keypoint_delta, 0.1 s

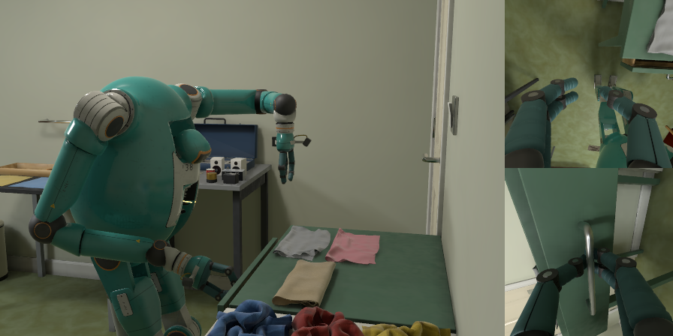R -42 565 1376, 90 35 -26, -33 94 9, 0, tips 0 -4 143, 12 2 145, -12 2 144. L 105 346 1781, 1 100 0, -27 0 -96, 32, tips 0 25 146, 12 -24 147, -12 -24 147. Base. Camera 1299, 0 17 98, 100 1 0

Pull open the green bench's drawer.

R475500507500500501500500501t500524484i500479487m500482490 L499500501500499499500499499t500500500i500500500m500500500 B500500500
